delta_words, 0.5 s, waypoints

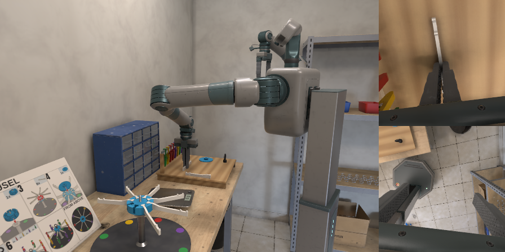R 468 23 1648, 0 100 0, 63 0 78, 128. L -19 511 1400, 0 100 0, 95 0 -31, 5. Base. Camera 571, 0 19 98, 100 0 0

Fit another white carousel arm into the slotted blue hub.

R right 0 tipaway 0 L left 14 up 35 near 44 ccw 9 close 5 B500500500
